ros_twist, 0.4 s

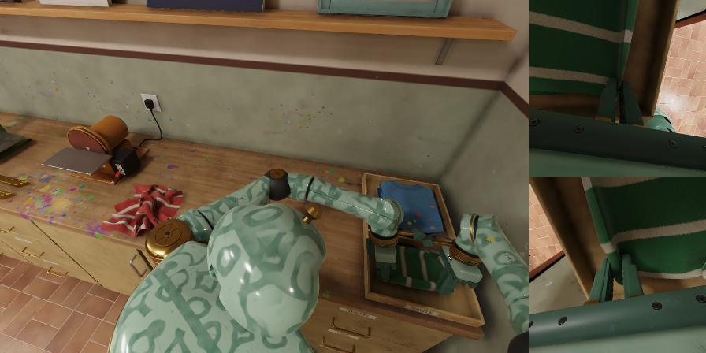R 602 -258 39, -21 -11 -97, 84 49 -24, 13. L 522 -127 44, -7 -37 -93, -88 -42 23, 7. Base. Camera 49 -127 738, 50 53 -68, 72 -70 -1

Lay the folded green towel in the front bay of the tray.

right_twist: {linear: {x: -0.002, y: -0.002, z: -0.001}, angular: {x: 0.00, y: 0.00, z: 0.00}}
right_gripper: {position: 0.009}
left_twist: {linear: {x: -0.002, y: -0.002, z: -0.002}, angular: {x: 0.00, y: 0.00, z: 0.00}}
left_gripper: {position: 0.010}
cmd_vel: {linear: {x: 0.000, y: 0.000}, angular: {z: 0.000}}
